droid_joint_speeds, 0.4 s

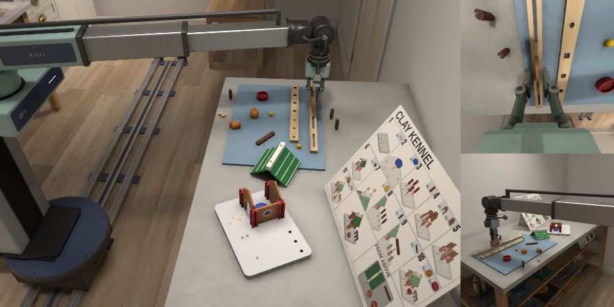R joints -9 90 275 273 0 -90 100, 1045 161 61, 0 0 -100, -100 2 0, 19. Torso joints 615. Camera 936 -1012 826, -12 74 -66, 99 12 -4

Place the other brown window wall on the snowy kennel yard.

[0.00, 0.00, 0.000, 0.000, 0.00, 0.00, 0.00, 0.99, 0.000]
